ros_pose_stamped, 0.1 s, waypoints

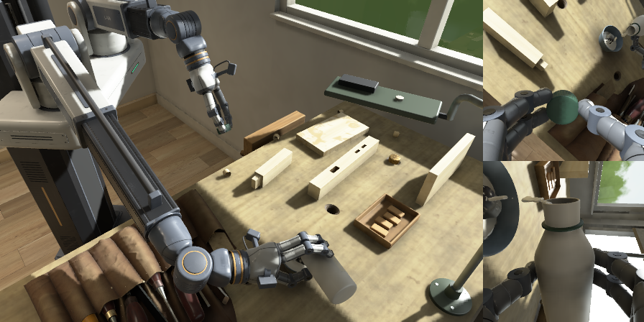R 720 -587 95, 95 27 -18, 16 12 98, 46, tips 0 -30 145, 12 33 147, -12 33 146. L 503 -276 194, 39 -38 -84, -6 -92 38, 26, tips 0 23 146, 12 -19 147, -12 -21 147. Camera 599 -995 680, -5 77 -64, 100 7 0
right_pose: {position: {x: 0.7200, y: -0.5868, z: 0.0948}, orientation: {x: 0.442, y: 0.630, z: 0.495, w: 0.404}}
right_gripper: {position: 0.0461}
right_thumb: {thumb_x: 0.0000, thumb_y: -0.0304, thumb_z: 0.1448}
right_index: {index_x: 0.0115, index_y: 0.0326, index_z: 0.1465}
right_middle: {middle_x: -0.0115, middle_y: 0.0329, middle_z: 0.1462}
left_pose: {position: {x: 0.5034, y: -0.2757, z: 0.1935}, orientation: {x: 0.959, y: 0.009, z: 0.202, w: 0.198}}
left_gripper: {position: 0.0257}
left_thumb: {thumb_x: 0.0000, thumb_y: 0.0225, thumb_z: 0.1457}
left_index: {index_x: 0.0115, index_y: -0.0193, index_z: 0.1467}
left_middle: {middle_x: -0.0115, middle_y: -0.0213, middle_z: 0.1469}

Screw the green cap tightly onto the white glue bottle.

right_pose: {position: {x: 0.7191, y: -0.5869, z: 0.0941}, orientation: {x: 0.447, y: 0.628, z: 0.498, w: 0.399}}
right_gripper: {position: 0.0324}
right_thumb: {thumb_x: 0.0000, thumb_y: 0.0021, thumb_z: 0.1311}
right_index: {index_x: 0.0115, index_y: 0.0039, index_z: 0.1376}
right_middle: {middle_x: -0.0115, middle_y: 0.0042, middle_z: 0.1373}
left_pose: {position: {x: 0.5041, y: -0.2752, z: 0.1934}, orientation: {x: 0.959, y: 0.001, z: 0.203, w: 0.199}}
left_gripper: {position: 0.0115}
left_thumb: {thumb_x: 0.0000, thumb_y: 0.0154, thumb_z: 0.1434}
left_index: {index_x: 0.0115, index_y: -0.0160, index_z: 0.1457}
left_middle: {middle_x: -0.0115, middle_y: -0.0146, middle_z: 0.1448}
